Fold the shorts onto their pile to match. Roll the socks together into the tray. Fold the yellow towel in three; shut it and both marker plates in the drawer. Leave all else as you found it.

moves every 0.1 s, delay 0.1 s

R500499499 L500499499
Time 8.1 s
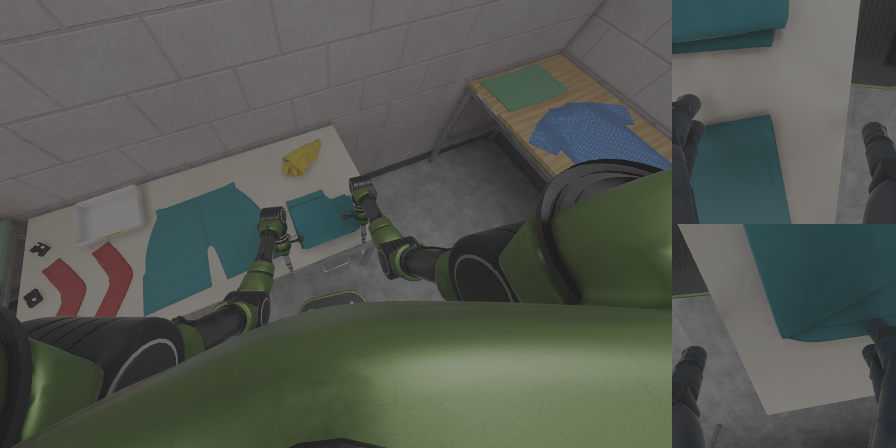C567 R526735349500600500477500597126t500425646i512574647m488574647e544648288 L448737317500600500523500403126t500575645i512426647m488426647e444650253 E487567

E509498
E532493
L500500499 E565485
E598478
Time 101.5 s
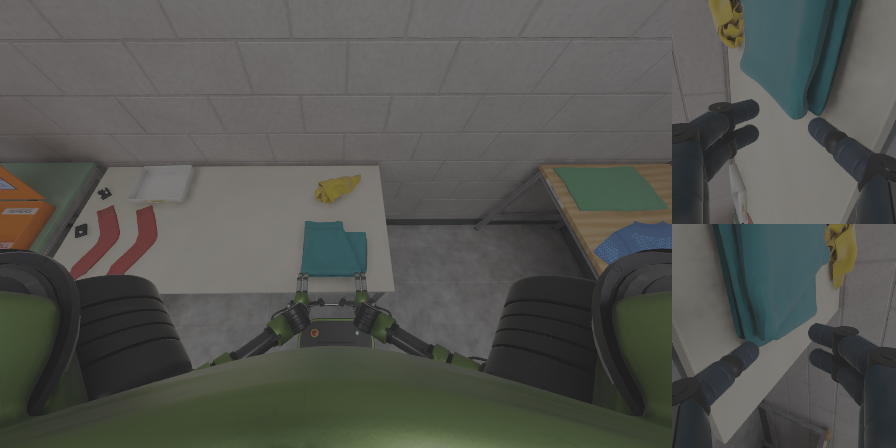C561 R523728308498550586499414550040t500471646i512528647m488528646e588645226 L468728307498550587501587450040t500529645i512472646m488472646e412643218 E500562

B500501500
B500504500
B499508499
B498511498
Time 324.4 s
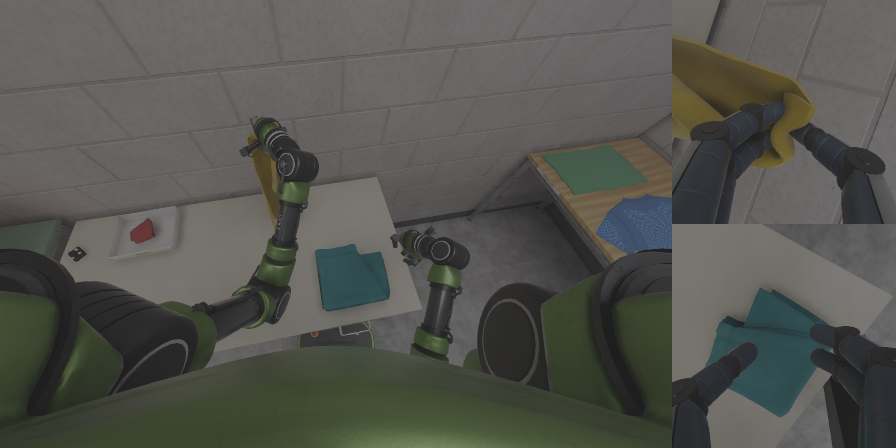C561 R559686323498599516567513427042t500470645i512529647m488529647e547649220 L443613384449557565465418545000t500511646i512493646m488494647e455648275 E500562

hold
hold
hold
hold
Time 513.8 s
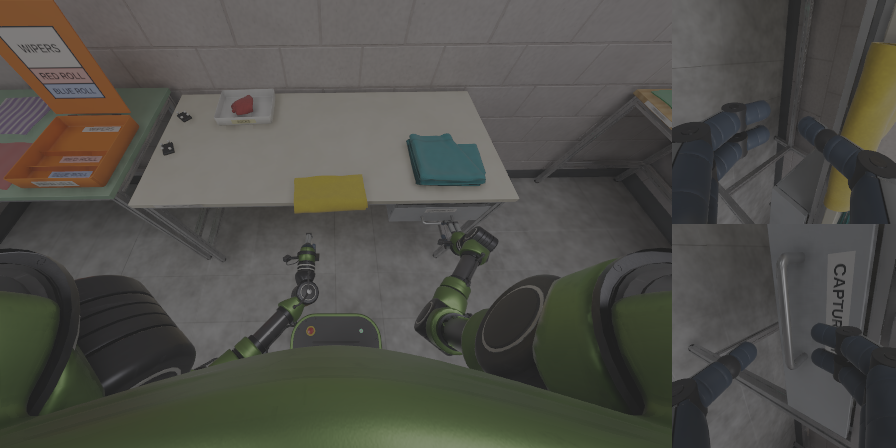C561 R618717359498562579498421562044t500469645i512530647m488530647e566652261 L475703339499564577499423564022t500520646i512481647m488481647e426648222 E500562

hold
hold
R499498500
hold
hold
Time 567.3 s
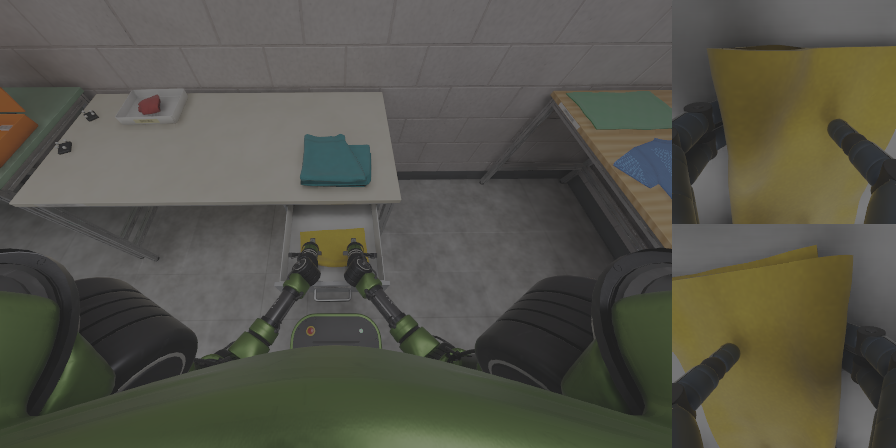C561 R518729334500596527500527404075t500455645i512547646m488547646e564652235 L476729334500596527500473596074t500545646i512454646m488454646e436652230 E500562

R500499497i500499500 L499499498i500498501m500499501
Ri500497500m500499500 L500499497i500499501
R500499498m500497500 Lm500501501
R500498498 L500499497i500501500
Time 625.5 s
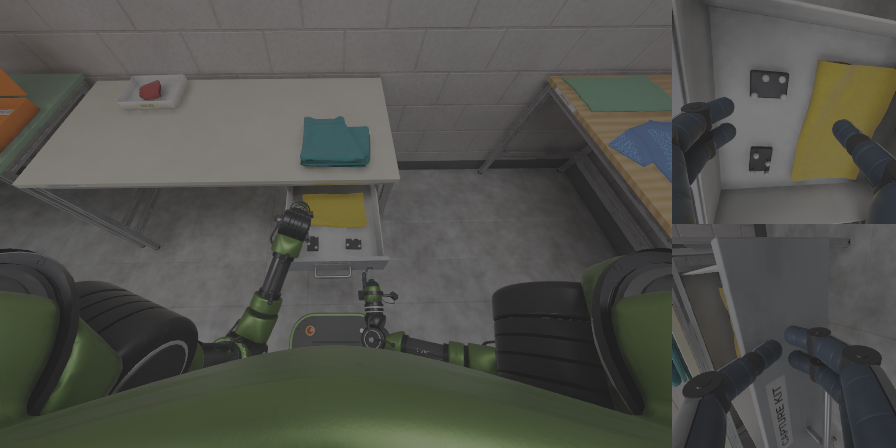C561 R530708309499559581500581441002t500490645i512509647m488510647e599642236 L471684347499599517494483598080t500550646i512452646m488453646e443653242 E500562

R500520509502500499500
R500513507
hold
R500501500
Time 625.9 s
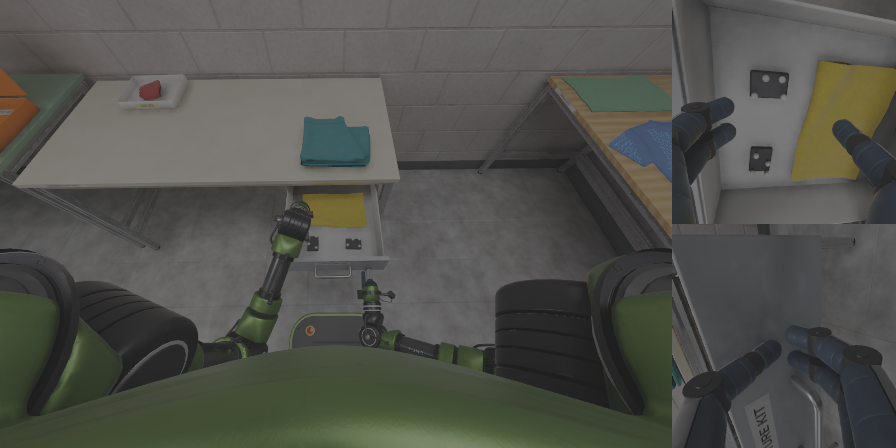C561 R530714312499557582501582443003t500489645i512509647m488510647e594644234 L471684347499599517494483598080t500550646i512452646m488453646e443653242 E500562

hold
hold
R499500502
R499499505
R499499508499501501500
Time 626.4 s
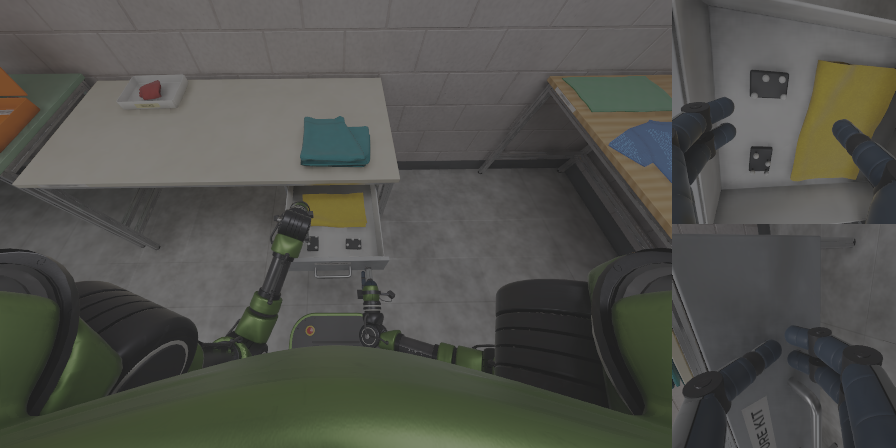C561 R530714313499557582501582443003t500489645i512509647m488510647e594644233 L471684347499599517494483598080t500550646i512452646m488453646e443653242 E500562

R499499508
R499500508500500500500
R499500507
R500500509
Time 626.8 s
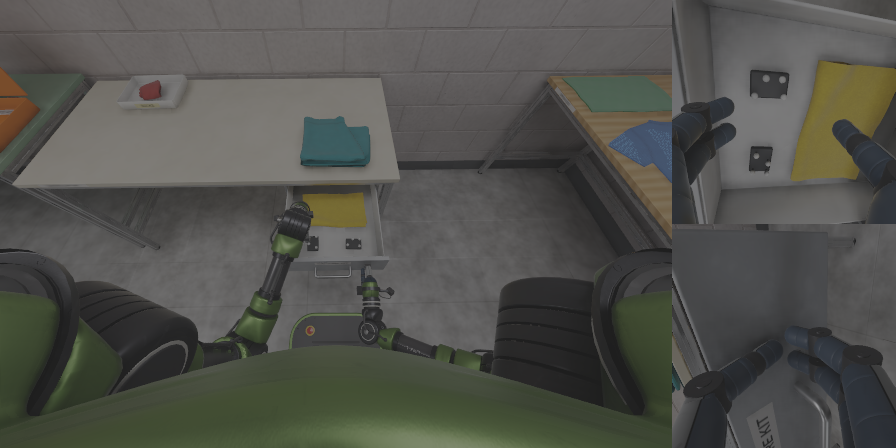C561 R529714316499557582500582443001t500491645i512509647m488510647e591645230 L471684347499599517494483598080t500550646i512452646m488453646e443653242 E500562

R500500510t500497501
R500500511
R499500513t500496502
R499500515
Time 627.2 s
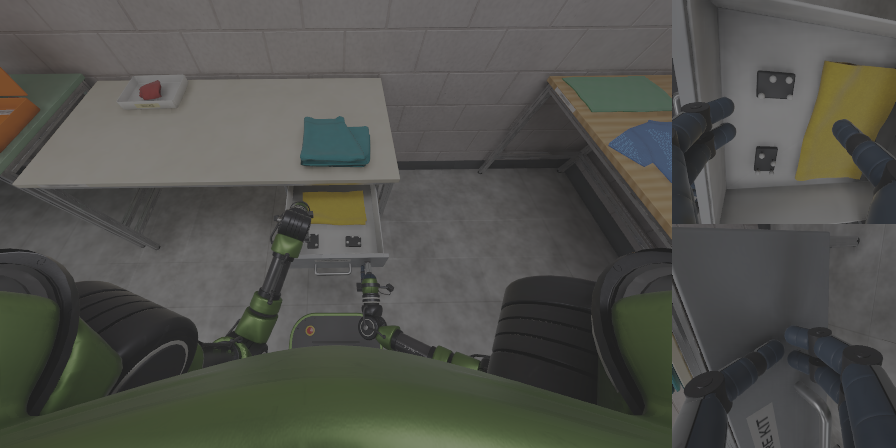C561 R529714319499557582500582443001t500492644i512509647m488510647e588645227 L471684347499599517494483598080t500550646i512452646m488453646e443653242 E500562

R499500517t500495502
R500500520
R500500522t500495502
R500499523
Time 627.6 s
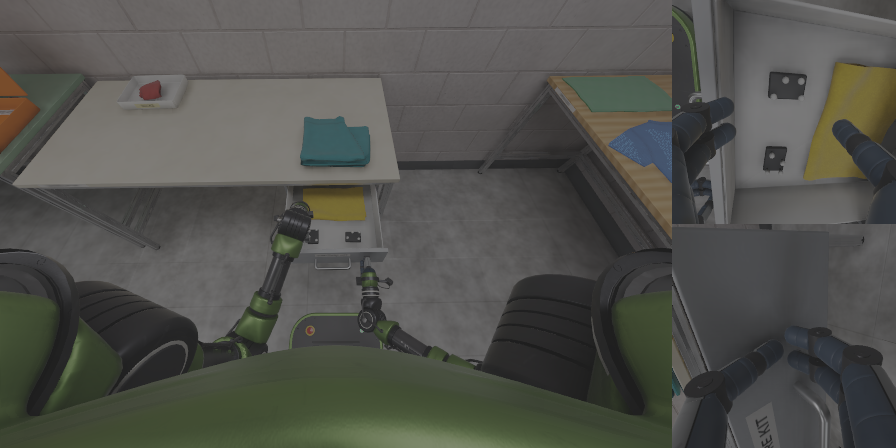C561 R529714325499557582500582443002t500491645i512509647m488510647e582647224 L471684347499599517494483598080t500550646i512452646m488453646e443653242 E500562

R499499524t500495502
R499499526
R499499527t500495502
R499499527
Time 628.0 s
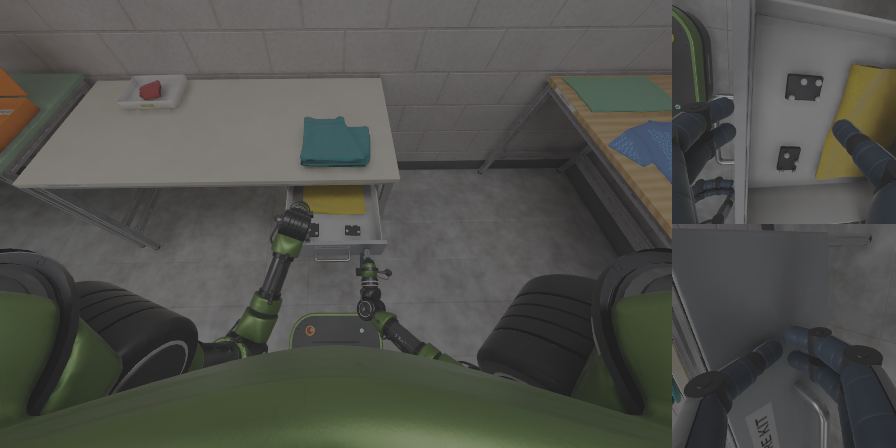C561 R529714335499558582500582442002t500490645i512509647m488510647e575648224 L471684347499599517494483598080t500550646i512452646m488453646e443653242 E500562

R499500527t500495502
R500499527t500495502
R500500527
R500499526t500495501
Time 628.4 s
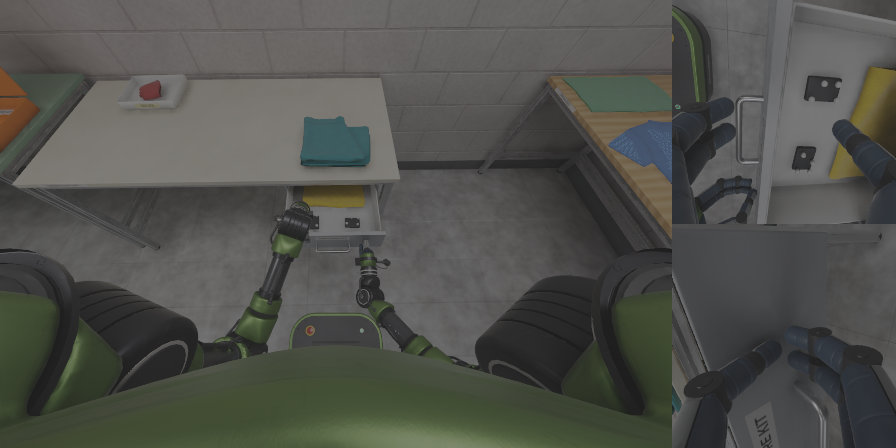C561 R529714344499558582501582442003t500490646i512509647m488510647e568650227 L471684347499599517494483598080t500550646i512452646m488453646e443653242 E500562

R499499527
R499499526t500495501
R499499527
R499499527
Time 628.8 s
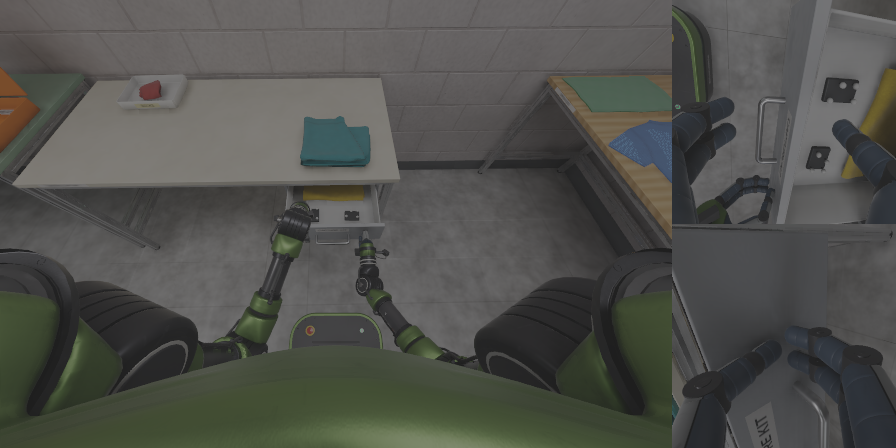C561 R529714353499558582500582442003t500489645i512509647m488510647e563652233 L471684347499599517494483598080t500550646i512452646m488453646e443653242 E500562

R499499527
R499499527
R499499526
R500499526
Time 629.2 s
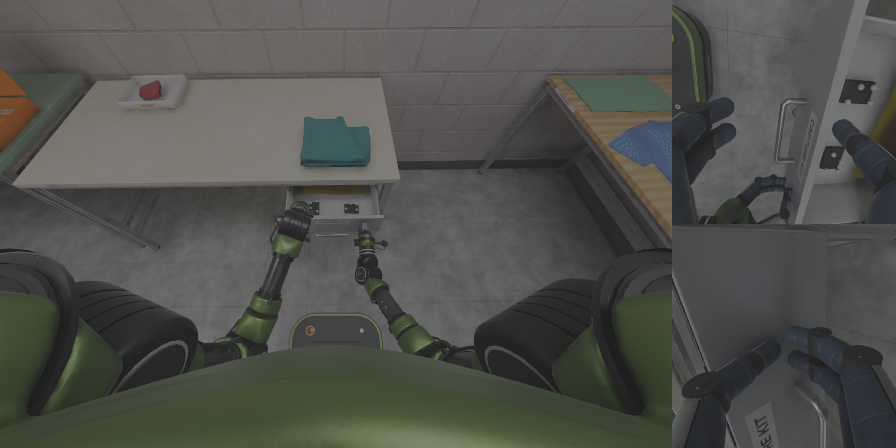C561 R528714363499558582501582442004t500489645i512509647m488510647e559653240 L471684347499599517494483598080t500550646i512452646m488453646e443653242 E500562

R500499526
R500499526t500496502
R499500526
R499499525
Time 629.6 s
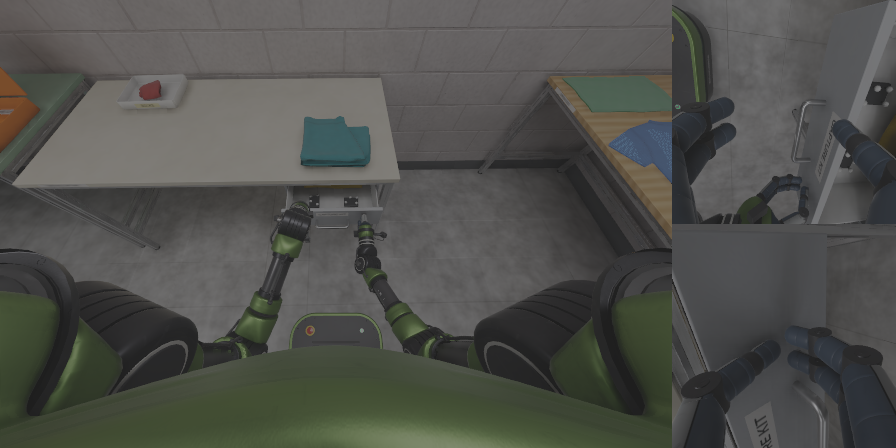C561 R528714372499557582501582443004t500489646i512509647m488510647e556653247 L471684347499599517494483598080t500550646i512452646m488453646e443653242 E500562

R499499524t500497501
R500499522
R500499521
R500499520t500497501
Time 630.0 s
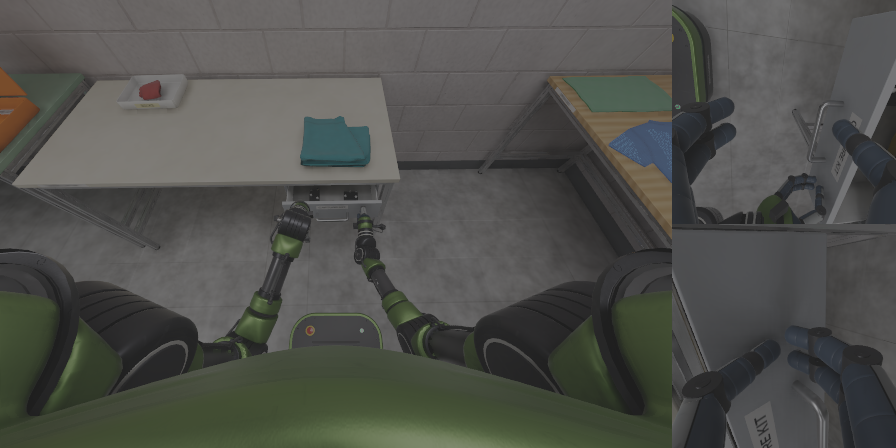C561 R528714380499557582500582443004t500489646i512509647m488510647e553653255 L471684347499599517494483598080t500550646i512452646m488453646e443653241 E500562

R500499518t500497501
R500500515
R500500513t500497501
R500500511
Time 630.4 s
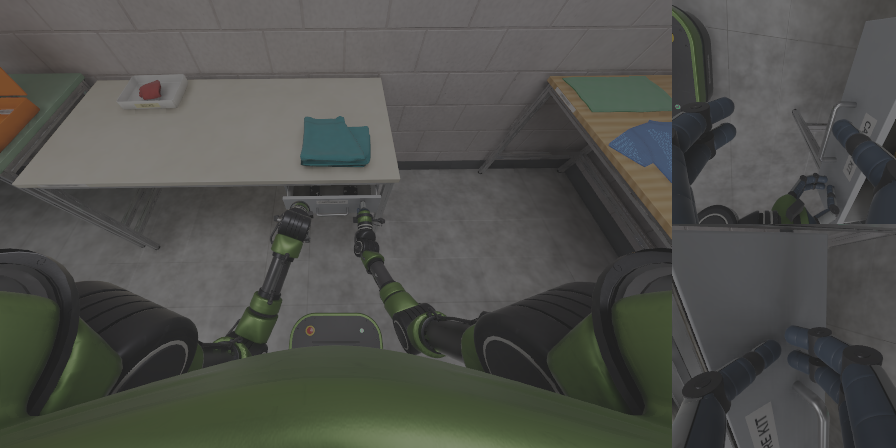C561 R528714386499557582501582443004t500489646i512509647m488510647e551652261 L471684347499599517494483598080t500550646i512452646m488453646e443653241 E500562

R499499509t500498501
R499499506
hold
R500500500
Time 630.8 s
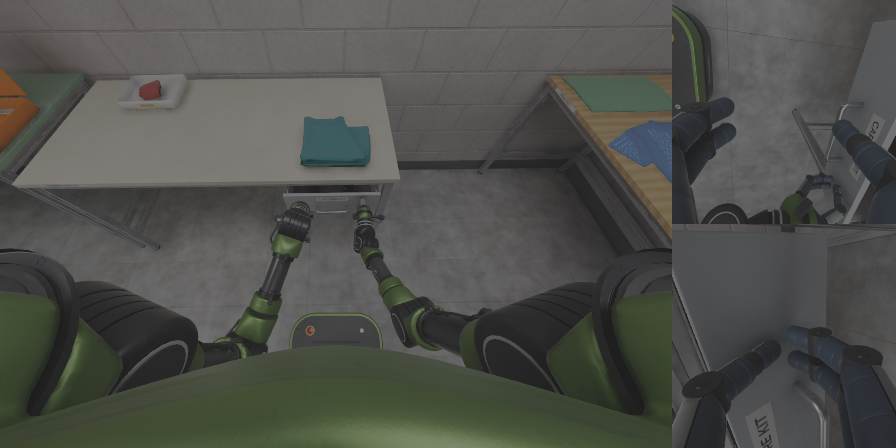C561 R528714390499557582500582443003t500489645i512509647m488510647e550652263 L471684346499599517494483598080t500550646i512452646m488453646e443653241 E500562

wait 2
R500500500
R500500502
R500499504
R500499505t500498501
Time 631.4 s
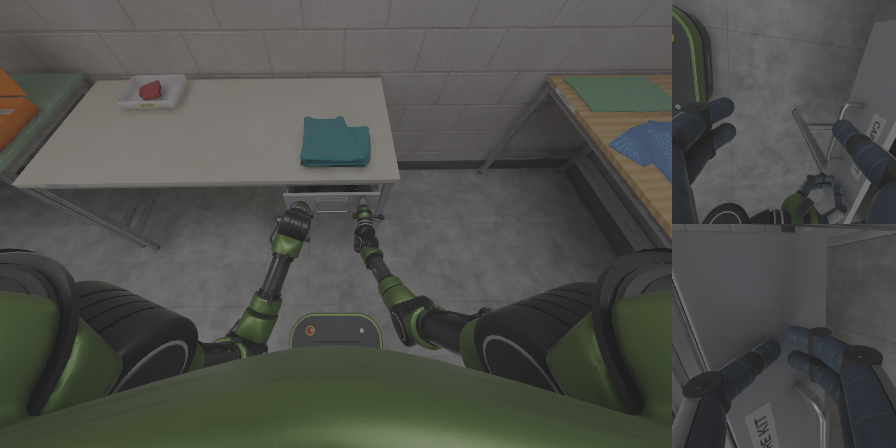C561 R528714390499557582501582443003t500489646i512509647m488510647e550652264 L471684347499599517494483598080t500550646i512452646m488453646e443653241 E500562

R500499505
R500499505
R500500505
R500500505
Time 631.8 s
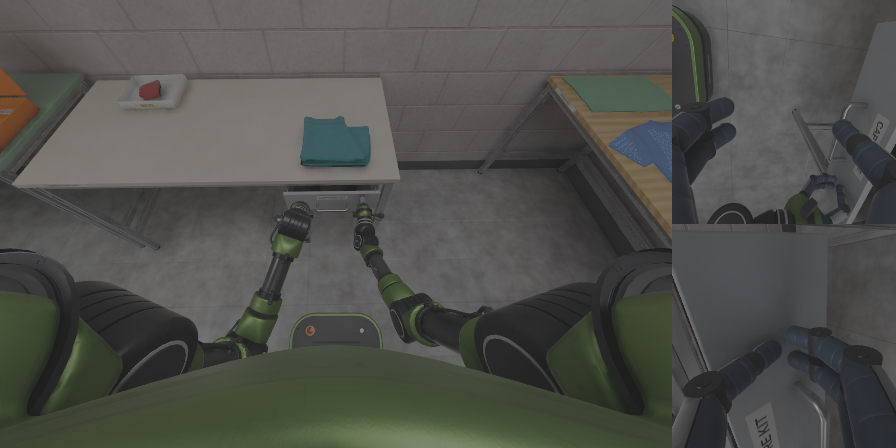C561 R528714392499557582501582443003t500490646i512509647m488510647e550651266 L471684347499599517494483598080t500550646i512452646m488453646e443653241 E500562

R500500505
R500499505
R500499505
R500499505
